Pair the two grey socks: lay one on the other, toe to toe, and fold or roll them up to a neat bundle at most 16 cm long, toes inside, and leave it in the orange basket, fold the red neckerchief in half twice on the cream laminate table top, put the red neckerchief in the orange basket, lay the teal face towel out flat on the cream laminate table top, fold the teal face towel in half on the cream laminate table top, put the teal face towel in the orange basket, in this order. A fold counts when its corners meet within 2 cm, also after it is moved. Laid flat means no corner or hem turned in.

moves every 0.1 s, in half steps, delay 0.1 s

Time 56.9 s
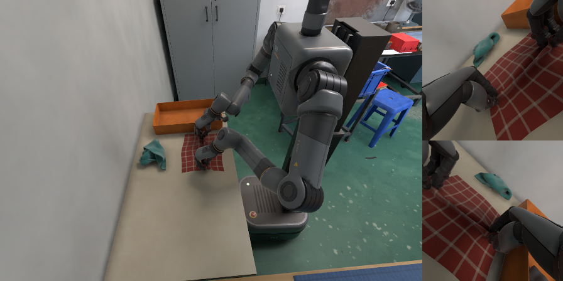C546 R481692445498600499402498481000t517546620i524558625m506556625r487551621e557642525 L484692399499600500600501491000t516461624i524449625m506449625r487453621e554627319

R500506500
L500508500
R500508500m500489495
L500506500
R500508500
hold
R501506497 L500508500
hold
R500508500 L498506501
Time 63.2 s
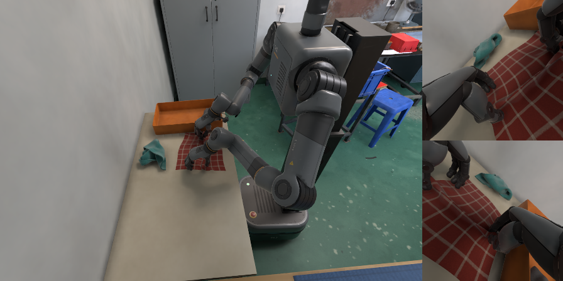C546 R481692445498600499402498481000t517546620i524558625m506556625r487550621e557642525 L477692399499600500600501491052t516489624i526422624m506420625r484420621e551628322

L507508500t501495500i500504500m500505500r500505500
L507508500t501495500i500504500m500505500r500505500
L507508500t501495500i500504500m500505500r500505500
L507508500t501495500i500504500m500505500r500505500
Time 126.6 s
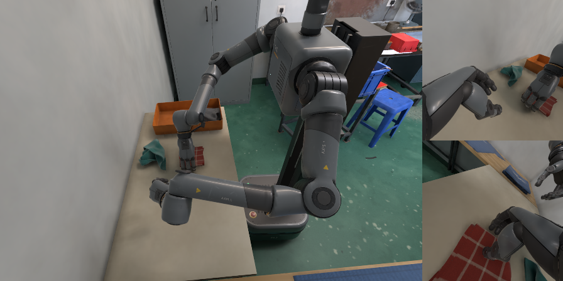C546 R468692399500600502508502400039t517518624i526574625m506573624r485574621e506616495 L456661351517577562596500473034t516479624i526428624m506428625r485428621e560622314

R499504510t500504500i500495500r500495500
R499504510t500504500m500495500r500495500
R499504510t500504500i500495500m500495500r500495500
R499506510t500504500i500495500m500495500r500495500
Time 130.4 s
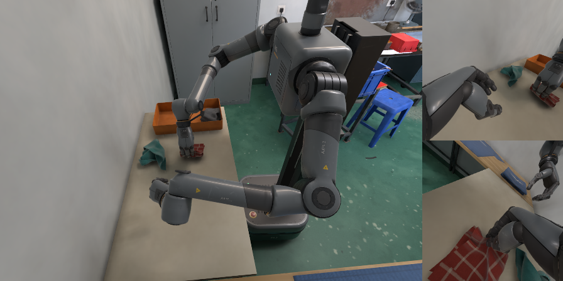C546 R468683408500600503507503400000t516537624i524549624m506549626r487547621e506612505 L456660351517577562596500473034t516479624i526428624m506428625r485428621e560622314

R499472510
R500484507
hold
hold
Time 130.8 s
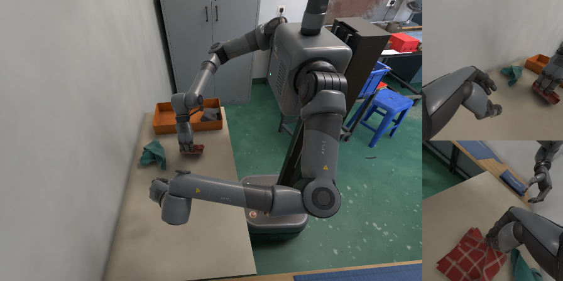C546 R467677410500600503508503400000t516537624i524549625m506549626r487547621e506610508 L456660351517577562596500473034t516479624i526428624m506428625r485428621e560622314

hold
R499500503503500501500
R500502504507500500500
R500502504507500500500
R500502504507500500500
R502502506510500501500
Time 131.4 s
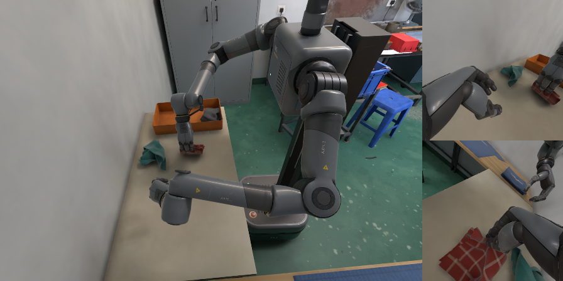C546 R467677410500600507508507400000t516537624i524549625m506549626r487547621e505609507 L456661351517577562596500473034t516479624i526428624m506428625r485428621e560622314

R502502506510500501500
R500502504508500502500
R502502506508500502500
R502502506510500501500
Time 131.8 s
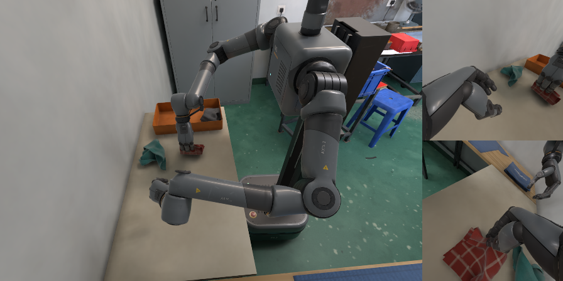C546 R467678412499599513507513401000t516538624i524549625m506549626r487547621e504608506 L456661351517577562596500473034t516479624i526428624m506428625r485428621e560622314

R502502506509500499500
R500504504509500499500
R500504504508500502500
R500504504508500502500
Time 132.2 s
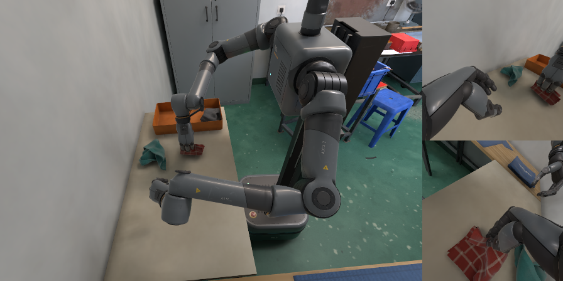C546 R468679413499598520507520402000t516538624i524549625m506549626r487547621e503607505 L456661351517577562596500473034t516479624i526428624m506428625r485428621e560622314

R502504506510500501500
R502506506510500501500
R502506503507500500500
R502508503507500500500
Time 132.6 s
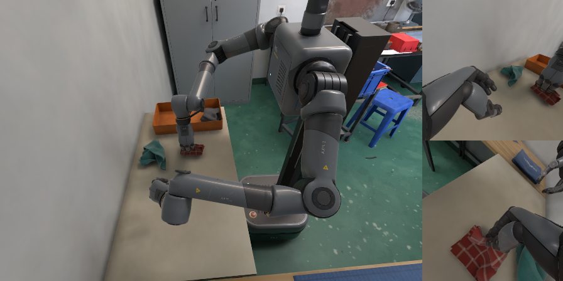C546 R468679415498597526507526404000t516538624i524549625m506549626r487547621e502606503 L456661351517577562596500473034t516479624i526428624m506428625r485428621e560622314

R502510506510500501500
R500512504510500501500
R502514503508500502500
R502514503508500502500
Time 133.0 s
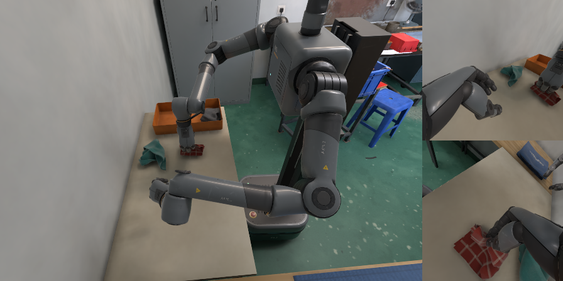C546 R468682416498595533507533406000t516538624i524549625m506549626r487547621e502606501 L456661351517577562596500473034t516479624i526428624m506428625r485428621e560622314

R502514503507500500500e495494489
R501508502504500500500e496496490
Re498498497
hold
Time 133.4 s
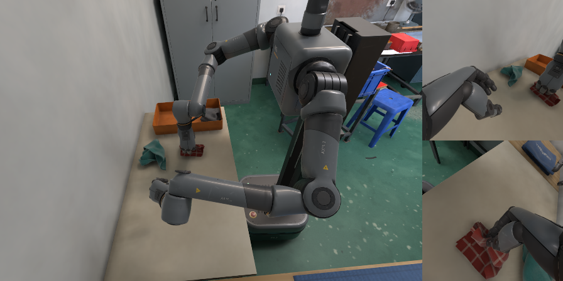C546 R468684417497593537507537407000t516538624i524549625m506549626r487547621e501606498 L456661351517577562596500473034t516479624i526428624m506428625r485428621e560622314

hold
R500498488
R498496475
R500494467
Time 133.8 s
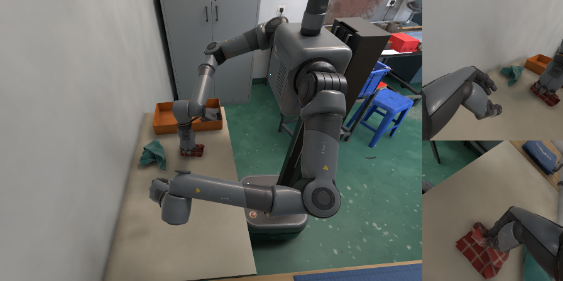C546 R468684416497593537507537408000t516538624i524549625m506549626r487547621e501606498 L456661351517577562596500473034t516479624i526428624m506428625r485428621e560622314

R499496465501500502500
R499506465504500502500
R499514465507500500500
R499520468507500500500
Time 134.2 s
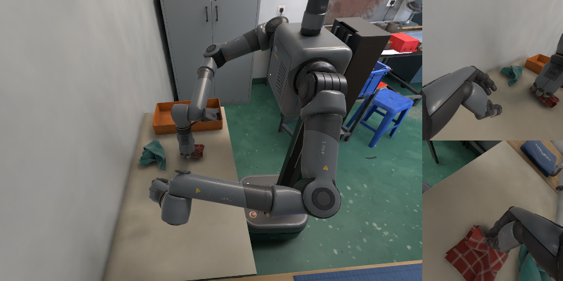C546 R468684408497592538507539408000t516538624i524549625m506549626r487547621e500606490 L456661351517577562596500473034t516479624i526428624m506428625r485428621e560622314

R500524469508500502500
R501522476
R503516482
R502510492
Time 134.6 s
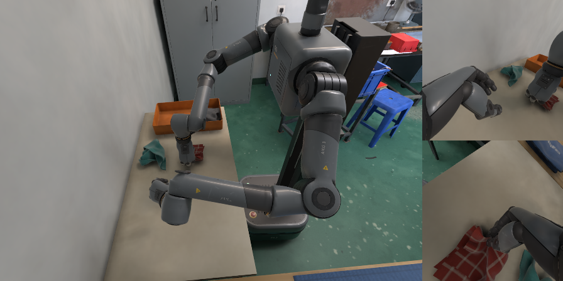C546 R468688403497590543507544410000t516538624i524549625m506549626r487547621e501608480 L456661351517577562596500473034t516479624i526428624m506428625r485428621e560622314

R501504497
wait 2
Rt506535483m500488493
Rt504522490i499490495m500497496r499508501
Rt501497499i501511501m500518502r498519501
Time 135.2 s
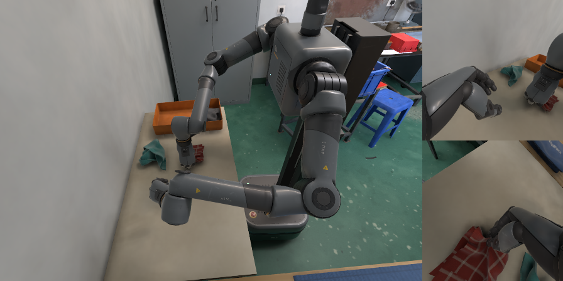C546 R468690401497590543506543410000t516538624i524550625m506550626r487547621e501609479 L456661351517577562596500473034t516479624i526428624m506428625r485428621e560622314

Rt501478500i502525500m500523499r498527501
Rt501473501i502525500m500527500
Rt500478500i502518499m500515498r499510499
Rt500491499i501511499m500509499r499507498
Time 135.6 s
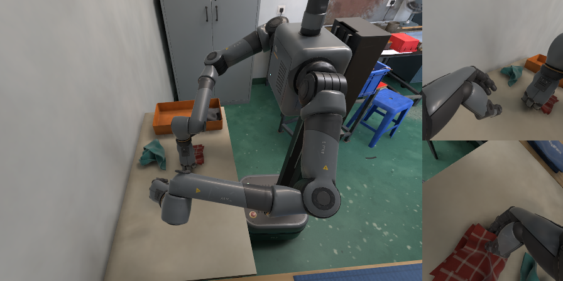C546 R468690401497590543506543410029t517523624i525569625m506570625r485572623e501609479 L456661351517577562596500473034t516479624i526428624m506428625r485428621e560622314

Rt500499500i501509500m500506500
Ri501508500m500505500
hold
Ri501508501
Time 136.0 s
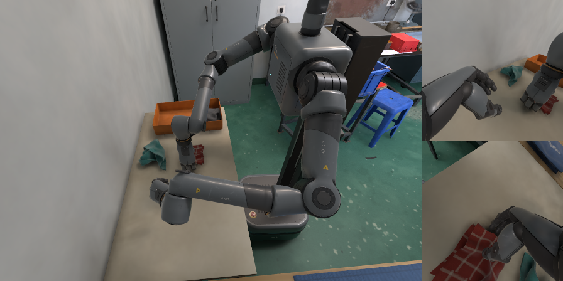C546 R468689401496590543506543410045t517515623i526575624m506577624r485578621e501609479 L456660351517577562596500473034t516479624i526428624m506428625r485428621e560622314

R500504500m500503501
hold
Ri501508501
R500504500
R501494497
R501482494
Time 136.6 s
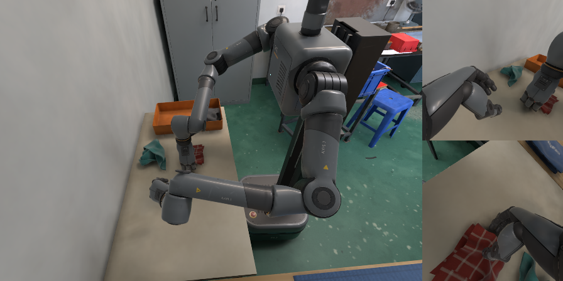C546 R468689401496590543506543410047t517515624i526578625m506580625r485579621e501608479 L456660351517577562596500473034t516479624i526428624m506428625r485428621e560622314

R501470490500500500500m500499500
R500466488496500500500i500497500m500498500
R500472496490500499500i499494500
R499484506485500498500m500498500
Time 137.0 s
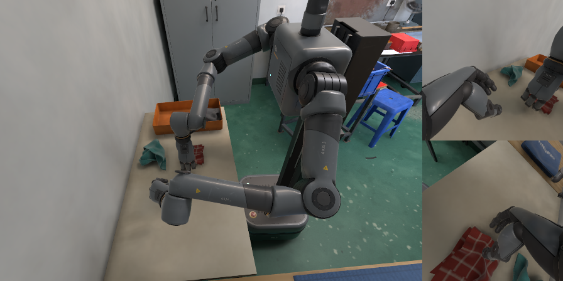C546 R468684399496591542507542409050t517515624i527584625m506580625r485579621e500607479 L456661351517577562596500473034t516479624i526428624m506428625r485428621e560622314

R499492510482500497500
R499494510482500497500
R500496512483500499500e503502538
R500498512483500499500
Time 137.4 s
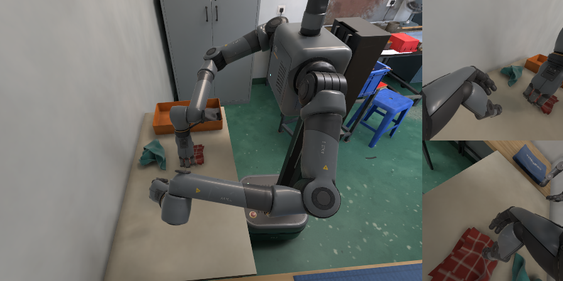C546 R468681400498595530507530405046t517515624i526579625m506578625r485579621e500608487 L456661351517577562596500473034t516479624i526428624m506428625r485428621e560622314

R499498513483500499500
R499498513482500497500
R500500512482500497500
R499498513483500499500
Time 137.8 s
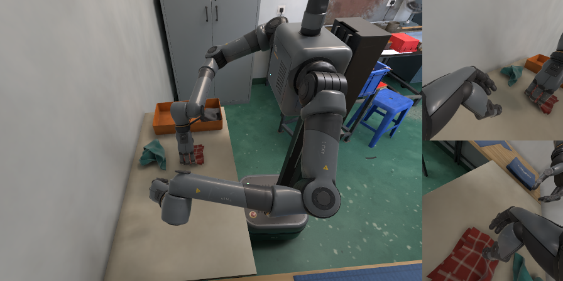C546 R468681402499598518508518402046t517515624i526579625m506578625r485579621e502609495 L456661351517577562596500473034t516479624i526428624m506428625r485428621e560622314

R499498513485500498500
R500498512485500498500
R499498510486500500500
R501500509488500500500
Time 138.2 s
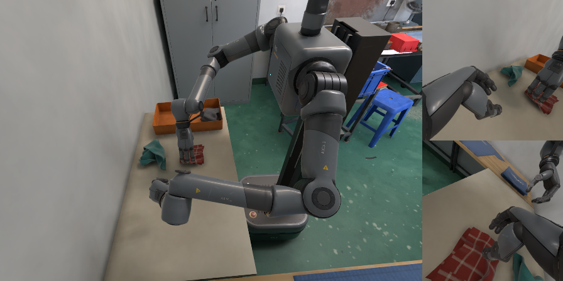C546 R468680404500600504508504400046t517515624i526579625m506578625r485579621e504611502 L456661351517577562596500473034t516479624i526428624m506428625r485428621e560622314

R499500506493500500500
hold
R500500500
hold
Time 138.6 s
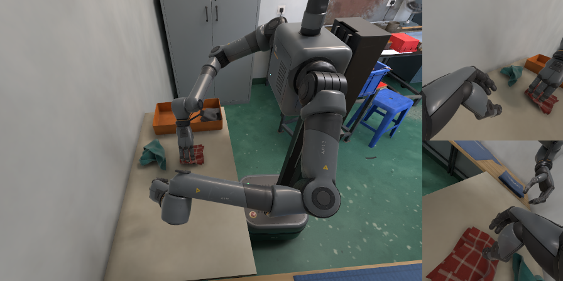C546 R468680405500600500508500400046t517515624i526579625m506578625r485579621e506613505 L456661351517577562596500473034t516479624i526428624m506428625r485428621e560622314

Rt500497500i500502500m500503500r500502500 L501500502t500502499i500497500m500498500r500498500
R502500506t500492500i501508500m500508500r499508500 L509502511496498500500t500508499i501492500m500492500r499492500
R503500512 L519506523488496500500t500513500i501487500m500487500r499487500
R506500517 L531510537481492500500t500512500i501488500m500488500r499488500
R508500523502500499500 L539514551475490502500
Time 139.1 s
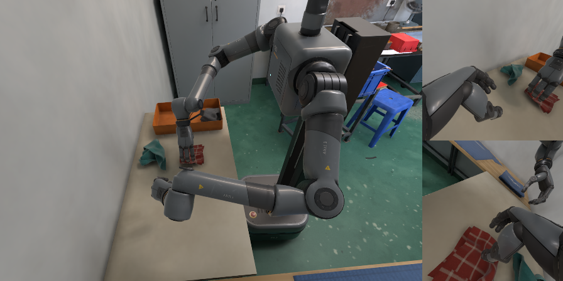C546 R468681406500600500508500400055t517511624i527583625m506583625r484583621e506613506 L457661352517578560597499474042t516483623i526424624m506424625r485423621e563621313

R506500529 L546516558471490502500
R508500531 L548516564469488500500
R508500531503500501500 L549518566469488500500
R508500531 L549518566468488501500
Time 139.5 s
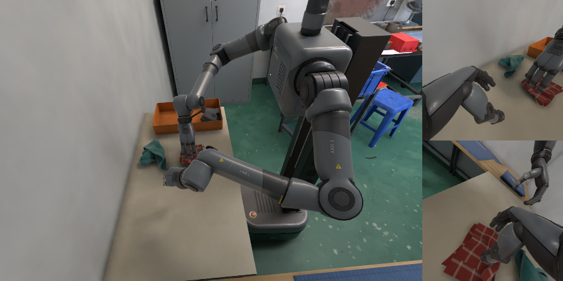C546 R469681412500600501508501400062t517508624i527586625m506586625r484587621e508612511 L467665364512590542598495483062t516492623i527414624m506414625r484414621e571618310

R508500531 L549518563468488501500
R508500531502500499500 L548518564468488501500
R508500531 L547518563467488500500
R508502531 L545518564467488500500
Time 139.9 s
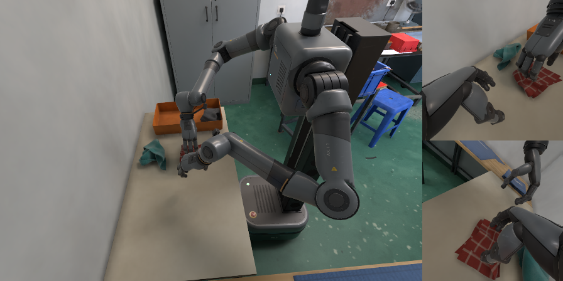C546 R471681418500600502508502400062t517508624i527586625m506586625r484587621e510611516 L478670378509597521599492493062t516492623i527414624m506414625r484414621e573625314

R508502531502500499500 L545520564468490501500
R506502529 L545522564471490502500
R507504522 L536524558477492501500
R505510516e504494510 L525528551483494499500
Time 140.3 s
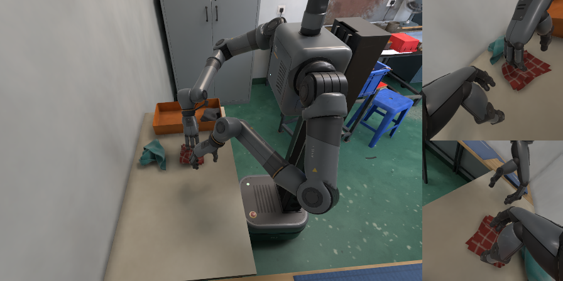C546 R472681425500600503508503400062t517508624i527586625m506586625r484587621e513610521 L488674390507600499600493504062t516492623i527414624m506414625r484414621e568635323

R502516511 L512536542490498499500
R500518504503500501500 L502540534496500500500
R500518500 L500536526
R500514500500500500500 L499528522
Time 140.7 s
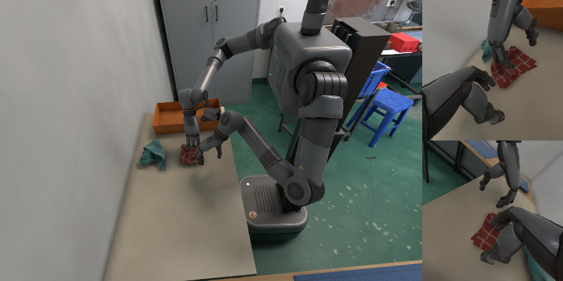C546 R473684428500600504508504400062t517508624i527586625m506586625r484587621e513610522 L491681400507599490599493508062t516492623i527414624m506414625r484414621e564641332

R500508500 L500516512
L500506504
hold
hold
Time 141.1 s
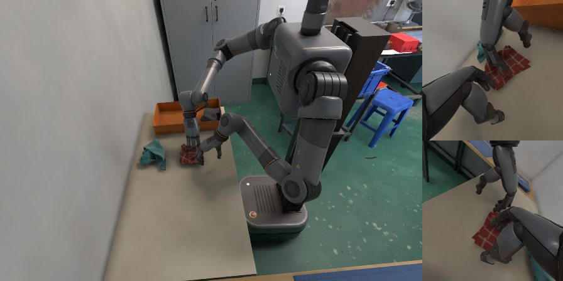C546 R473686428500600504508504400062t517508624i527586625m506586625r484587621e513611522 L491685403507599490600494507062t516492623i527414624m506414625r484414621e564643334

R502502499 L500502500
R502510499 L502510499
R500522500 L503520501
R500524500 L503524501
R500520500 L502520499
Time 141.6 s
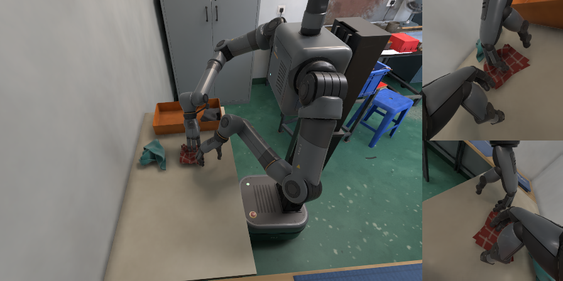C546 R473688427500600504508504400062t517508624i527586625m506586625r484587621e514612521 L491687403507599490600493507062t516492623i527414624m506414625r484414621e564643334

R501516502 L501514497
R501512502 L500510500
R501508502 L500508500
hold
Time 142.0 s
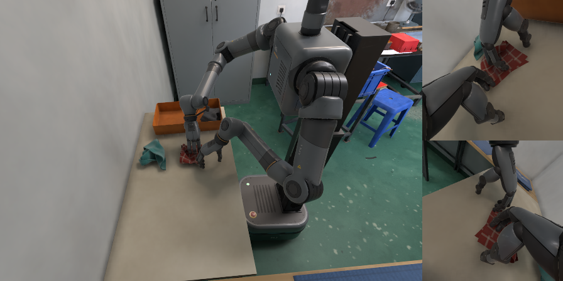C546 R473691427500600503508503400062t517508624i527586625m506586625r484587621e514613520 L491691402507599491600493507062t516492623i527414624m506414625r484414621e565643335

R500506500i500499500 L500506500
R500504500
Li500500501
hold
Ri500500499m500501500
hold
R501504502
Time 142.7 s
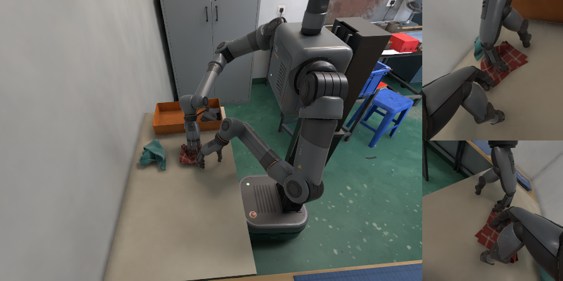C546 R473691427500600503508503400062t517507624i527586625m506586625r484587621e514614520 L491691403506599491600494508062t516492623i527414625m506414625r484414621e565643335

R502504506m500501500 L502504499
R500504512 Li500499500
R501504516i500499501 L500504500
R501504521
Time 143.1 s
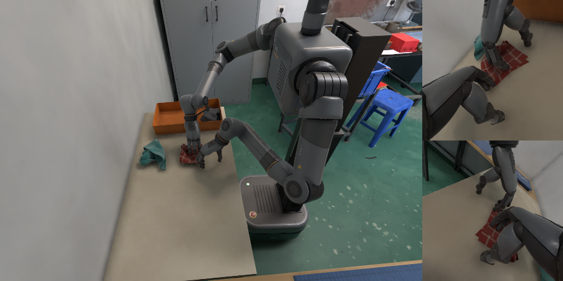C546 R473691428500600503508503400063t517507624i527587624m506587624r484587621e514613521 L491691402506599491600494507062t516493623i527414625m506414625r484414621e565643334

R501502523 L500502500
R499504522m500499500
R500504519i500497500 Li500500499
R501502516m500498500
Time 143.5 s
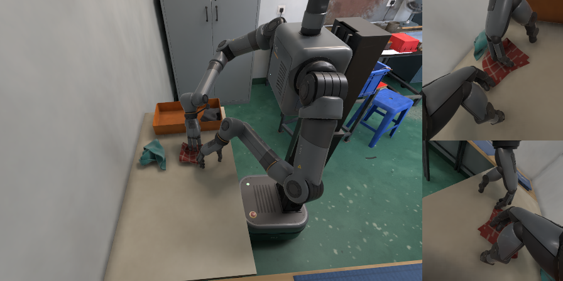C546 R473691432500600503508503400064t517507624i527588625m506587624r484587621e516613524 L491691403507599491600494507062t516493623i527414625m506414625r484414621e565643335

Ri500496500 L500504500
hold
hold
hold
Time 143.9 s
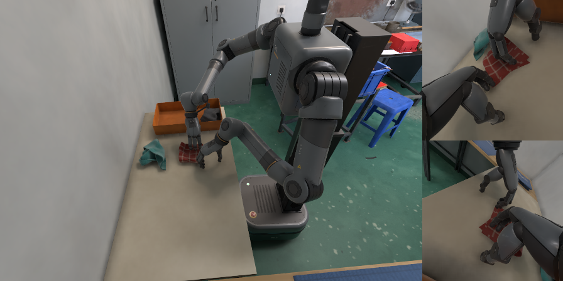C546 R473691434500600503508503400062t517507624i527586625m506586624r484587621e516612525 L491691403507599491600494507062t516493623i527414624m506414625r484414621e565643335

Li500500501
R502504503
R505504504
R507504503
R507504503
R505504504m500500501
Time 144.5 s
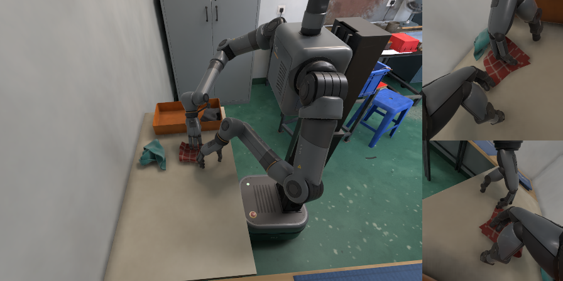C546 R474691434500600503508503400062t517507624i527585625m506586624r484587621e517612525 L491691403507599491600494507062t516493623i527414625m506414625r484414621e565643335

Ri500499501
hold
Ri500499500
Ri500500499m500498500r500498500 Lt500498500m500501500r500501500
R501496502t500504500i500498500m500495500r500495500 L499492498t500492500i499506500m500507500r501506500
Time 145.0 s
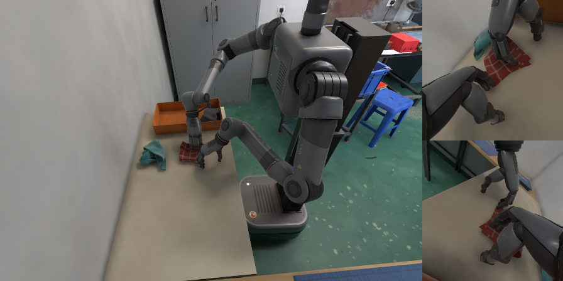C546 R475691434500600503507503400062t517507624i527585625m506586625r484587621e517612526 L491691403507599491600494507062t516493623i527414625m506414625r484414621e565643335

R501482502i500496500 L499478498t500487500i499511500m500512500r501512500
R500472500t500504500i500495500m500495500r500495500 L495462492502500499500t500488500i499511500m500512500r501512500
R499468498t500504500i500496500m500496500r500496500 L489454483506502498500t501500500i500500499m500501500r501506500
R498474494t500504500i500496500 L477454463516506499500t501490499i500505499m500503499r500505500
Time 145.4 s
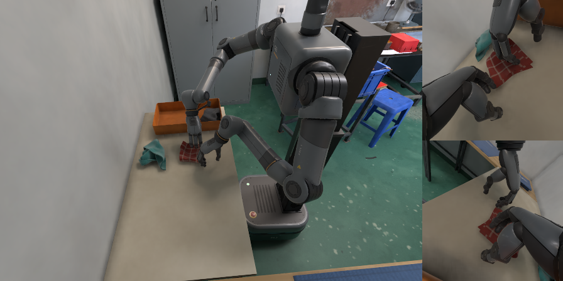C546 R475688434500600503508503400054t517511624i527582625m506581625r484582621e517611527 L491687402507599491600493507042t516482623i526423625m506424625r485424621e565643334

R496484490t500499500i500499500r500498500 L462456439525508498500t501500500i500504500m500503500r500502500
R497490488t500506499i500496499m500498499 L453456426529510498500t500497500i500504500
R497490488t500502500i500499500m500500499 L448454422533512500500t499500500m500500501e521434432
R496490486 L447456420535512499500t501487498i500506499m500503499
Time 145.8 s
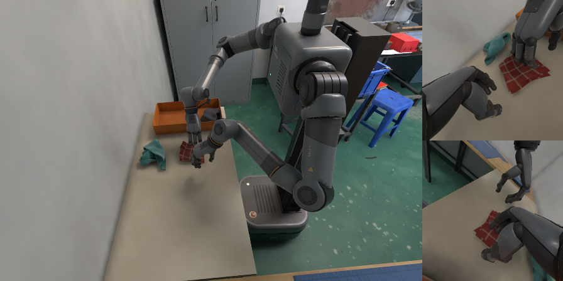C546 R474684433500600504508504400048t517513624i526579625m506578625r485579621e516609526 L484677391509599507600491500035t517479623i526427625m506428625r485428621e568635324

R495492482m500501500 L449458419535512499500t500501500i500499500m500501500
R491494470498500501500 L447464420535512499500t500502501i500500501m500501500
R489498460 L447474420535512499500t499506501i500499501
R486502452497500499500 L447478420535512499500
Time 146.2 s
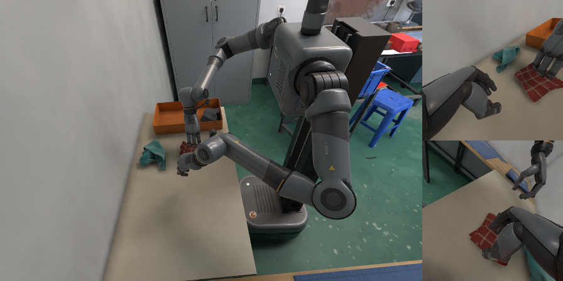C546 R473682428500600503508503400046t517515624i526578625m506578624r485579621e514610523 L473668375511595531599492488031t517476623i526428624m506429625r485428621e571620312

R484504449497500499500 L450482421534512498500e477484493
R484504449496500500500 L451484427532512499500e470504505
R486504455 L457486435531510500500
R489502464 L467488452523508499500
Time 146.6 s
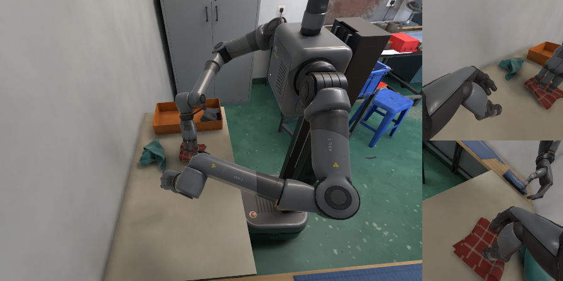C546 R470683417500600501508501400046t517515624i526578625m506578624r485579621e510612515 L461663358515584552597496478033t517478624i526429625m506429625r485428621e566616310

R494500475498500501500 L480492468516506499500
R497500488 L489496483509504499500
hold
hold
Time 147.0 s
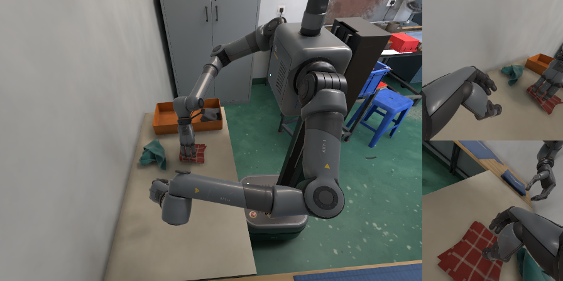C546 R468683412500600500508500400046t517515624i526578625m506578624r485579621e508614510 L456661351518577562596499473033t517478624i526429625m506429625r485428621e560618312

hold
hold
R500516500499510498500
R499538503499524498500
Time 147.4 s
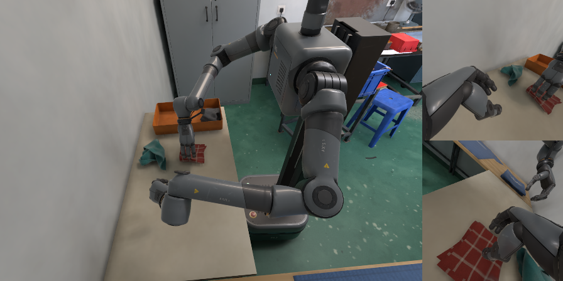C546 R468683412500600500508500400046t517515624i526578625m506578624r485579621e508614510 L456661351518576562596499473033t517478624i526429625m506429625r485428621e560618312

R499544503497522499500
R501534502498510501500
R500522500
R500514500
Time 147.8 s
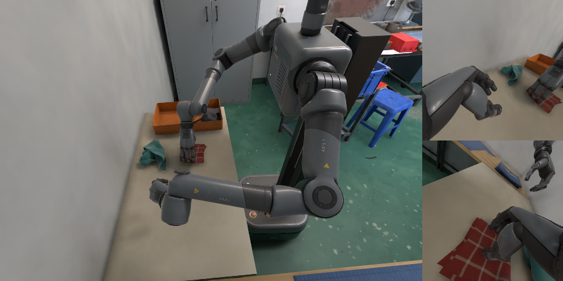C546 R468691412501600499495499400046t517515624i526578625m506578624r485579621e511618510 L456661351518577562596499473033t517478624i526429625m506429625r485428621e560618312

R500510500
R501510502
hold
hold
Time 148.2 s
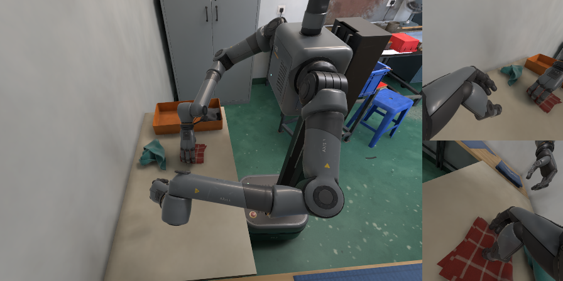C546 R468692412500600499495499400047t517514624i526578625m506578624r485579621e511619509 L456661351518577562596499473033t517478624i526429625m506429625r485428621e560618312

hold
Ri500501500
Rt500502500
R501508502500500500500
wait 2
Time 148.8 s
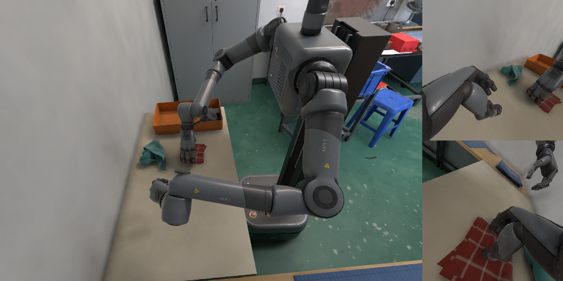C546 R468692412500600500495500400047t517514624i526578625m506578624r485579621e511618509 L456661351518577562596499473033t517478624i526429625m506429625r485428621e560618312

hold
Rt500505500i500496500m500496500r500496500
R500508504i500495500m500495500
R501508509r500495500
R501508509t500505500i500495500m500495500r500495500
R501508509t500505500i499495500m500495500r500495500
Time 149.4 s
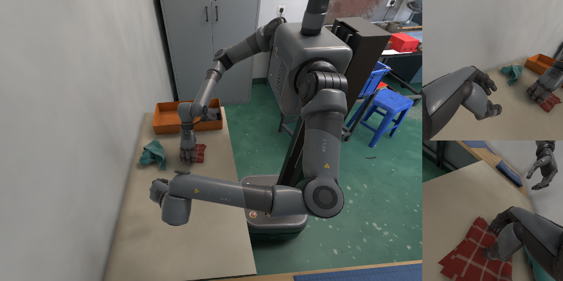C546 R468692412500600500495500400041t517517624i526575625m506574624r485575621e511618510 L456661351518577562596499473033t517478624i526429625m506429625r485428621e560618312

R501508509i499495500r500496500
R501508509t500504500i499494500m500495500r500496500
R501508509t500504500i499494500m500495500r500496500
R502508511t500504500i499494500r500496500
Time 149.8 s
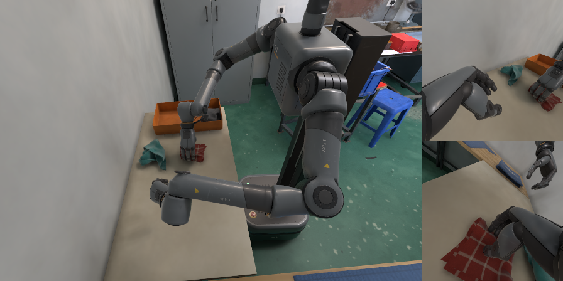C546 R468692413500600500495500400032t517521624i526570625m506569624r485570621e512618511 L456661351518577562596499473033t517478624i526429625m506429625r485428621e560618312

R500508512t500504500i499494500m500495500r500496500
R500508512t500504500i499494500m500495500r500496500
R502508511t500504500i499494499r500496500
R502510511t500504500i499493499m500495500r500496500
